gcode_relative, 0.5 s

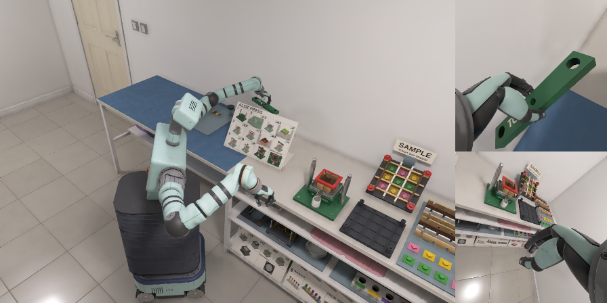R 461 -404 310, -1 0 -100, 100 8 -1, 17, tips 13 24 105, 20 54 105, 5 54 105. L 656 560 216, 0 0 -100, -86 -51 0, 32, tips 13 -16 104, 19 -60 105, 4 -61 105. Base. Camera 215 -1264 1240, 9 79 -61, 100 -9 3

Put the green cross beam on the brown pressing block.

T1 G91 G1 X-1.7 Y4.8 Z2.2 A-0.1 B-0.2 C0.0 S17.8
T2 G91 G1 X-1.6 Y4.1 Z-1.8 A-0.1 B-0.2 C0.0 S17.7
M100 (base) 33.3 -30.0 -2.6
